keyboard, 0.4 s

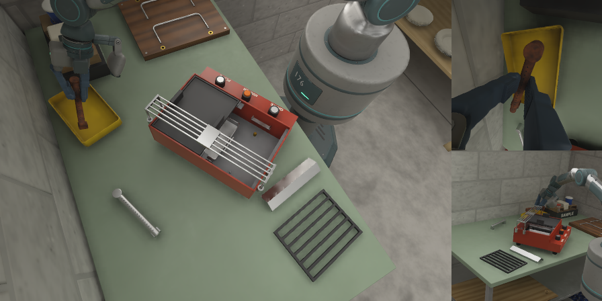R -371 637 427, -26 89 -38, 86 39 32, 14. Base. Camera 714, 7 92 39, 100 -7 0

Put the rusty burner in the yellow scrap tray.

> a1 f2 x14
